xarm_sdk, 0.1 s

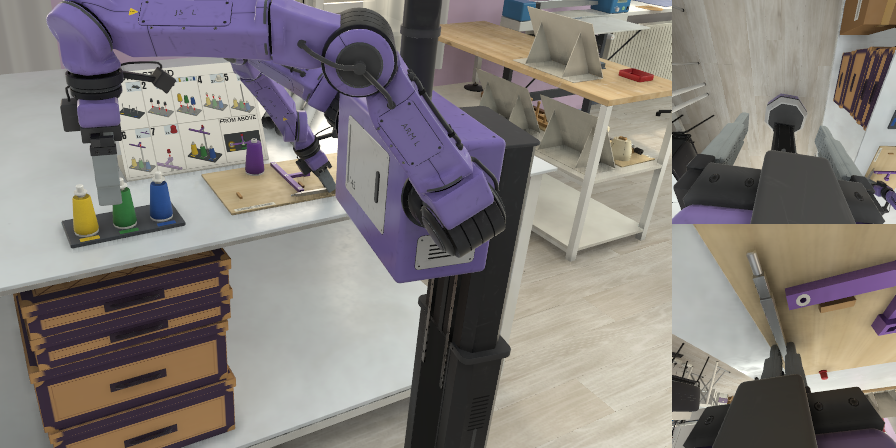R 6 -568 907, -49 -5 -87, 11 -99 -1, 9. L 555 115 1288, 0 0 -100, 0 -100 0, 94. Base. Camera 532 1013 1689, -29 -83 -48, -95 31 4
right.set_servo_cartesian([6.4, -567.6, 906.8, -179.7, 29.7, 6.6])
right.set_gripper_position(81)
left.set_servo_cartesian([554.9, 114.7, 1287.6, 180.0, 0.0, 0.0])
left.set_gripper_position(850)
base.move(0.0, 0.0, 0.0)

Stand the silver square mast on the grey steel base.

right.set_servo_cartesian([18.9, -567.6, 946.0, -179.8, 27.5, 7.0])
right.set_gripper_position(0)
left.set_servo_cartesian([554.9, 114.2, 1287.7, 180.0, 0.0, 0.0])
